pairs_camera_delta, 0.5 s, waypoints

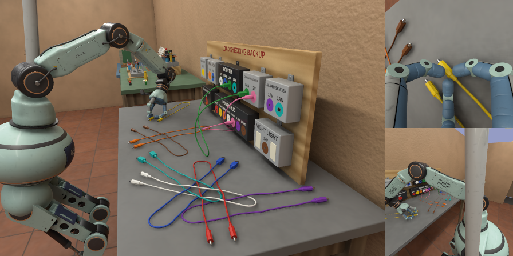R -202 -52 1327, -26 92 -29, 35 37 86, 15, tips 0 -15 133, 14 7 132, -14 7 132. Base. Camera 424, -4 -93 -35

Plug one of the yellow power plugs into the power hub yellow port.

position x=+0 y=+1 z=+0 rotation rx=-0.1 ry=+0.0 rz=+0.1 grip=-14 thumb thumb_x=+0 thumb_y=+9 thumb_z=+0 index index_x=-6 index_y=-2 index_z=+0 middle middle_x=+5 middle_y=-1 middle_z=+0
